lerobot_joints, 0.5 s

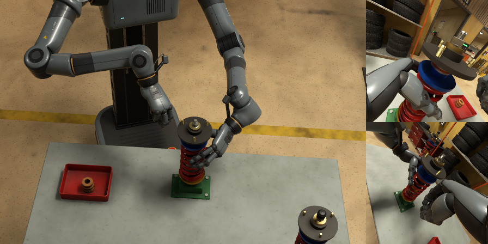R joints 53 49 -55 123 40 -82 61, 549 -38 281, 0 0 -100, 96 27 0, 14, tips 17 30 124, 25 61 125, 6 62 125, -14 43 56. L joints 33 22 -13 80 81 -60 18, 663 42 232, -24 -85 -47, -96 28 -1, 96, tips 17 13 122, 29 -107 123, 6 -107 125, -13 -40 67. Torso joints 660. Base. Camera 1735 -347 1725, -61 20 -77, 27 96 3
{"right_j1.pos": 52.7, "right_j2.pos": 48.9, "right_j3.pos": -54.7, "right_j4.pos": 122.9, "right_j5.pos": 40.5, "right_j6.pos": -81.8, "right_j7.pos": 61.4, "right_grip.pos": 15, "right_thumb_x.pos": 16.9, "right_thumb_y.pos": 30.4, "right_thumb_z.pos": 123.6, "right_index_x.pos": 24.8, "right_index_y.pos": 61.0, "right_index_z.pos": 124.6, "right_middle_x.pos": 5.6, "right_middle_y.pos": 61.8, "right_middle_z.pos": 124.8, "right_ring_x.pos": -13.5, "right_ring_y.pos": 42.7, "right_ring_z.pos": 56.2, "left_j1.pos": 33.4, "left_j2.pos": 21.8, "left_j3.pos": -12.9, "left_j4.pos": 80.4, "left_j5.pos": 80.6, "left_j6.pos": -59.8, "left_j7.pos": 18.4, "left_grip.pos": 100, "left_thumb_x.pos": 16.8, "left_thumb_y.pos": 13.0, "left_thumb_z.pos": 121.6, "left_index_x.pos": 29.1, "left_index_y.pos": -106.6, "left_index_z.pos": 123.2, "left_middle_x.pos": 5.6, "left_middle_y.pos": -107.2, "left_middle_z.pos": 124.7, "left_ring_x.pos": -13.1, "left_ring_y.pos": -39.8, "left_ring_z.pos": 66.7, "t1.pos": 660.1, "forward.pos": 0.0, "left.pos": 0.0, "turn_left.pos": 0.0}

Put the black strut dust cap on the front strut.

{"right_j1.pos": 68.0, "right_j2.pos": 42.4, "right_j3.pos": -49.4, "right_j4.pos": 109.5, "right_j5.pos": 54.6, "right_j6.pos": -85.1, "right_j7.pos": 50.8, "right_grip.pos": 0, "right_thumb_x.pos": 19.5, "right_thumb_y.pos": 49.5, "right_thumb_z.pos": 117.6, "right_index_x.pos": 23.8, "right_index_y.pos": 52.8, "right_index_z.pos": 122.2, "right_middle_x.pos": 5.6, "right_middle_y.pos": 52.7, "right_middle_z.pos": 121.3, "right_ring_x.pos": -13.4, "right_ring_y.pos": 42.1, "right_ring_z.pos": 56.6, "left_j1.pos": 33.3, "left_j2.pos": 21.8, "left_j3.pos": -12.9, "left_j4.pos": 80.4, "left_j5.pos": 80.6, "left_j6.pos": -59.7, "left_j7.pos": 18.3, "left_grip.pos": 100, "left_thumb_x.pos": 17.0, "left_thumb_y.pos": 12.9, "left_thumb_z.pos": 121.7, "left_index_x.pos": 29.3, "left_index_y.pos": -106.6, "left_index_z.pos": 123.6, "left_middle_x.pos": 5.6, "left_middle_y.pos": -107.8, "left_middle_z.pos": 124.1, "left_ring_x.pos": -13.1, "left_ring_y.pos": -40.7, "left_ring_z.pos": 66.7, "t1.pos": 660.8, "forward.pos": 0.0, "left.pos": 0.0, "turn_left.pos": 0.0}
